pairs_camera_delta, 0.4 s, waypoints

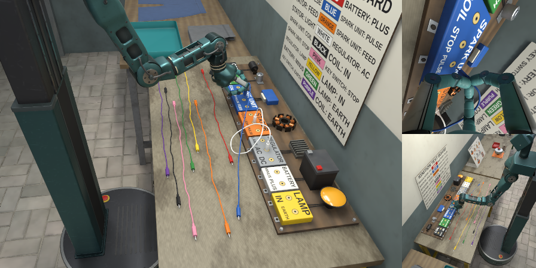R 179 -178 1252, 76 41 50, 63 -65 -43, 1, tips 0 -5 133, 9 5 138, -9 5 137. Base. Camera 755, 3 -76 -65

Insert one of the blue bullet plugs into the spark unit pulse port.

position x=-2 y=+5 z=+4 rotation rx=-0.2 ry=+0.5 rz=-0.5 grip=-1 thumb thumb_x=+0 thumb_y=+8 thumb_z=-6 index index_x=-17 index_y=-10 index_z=-16 middle middle_x=+17 middle_y=-10 middle_z=-16
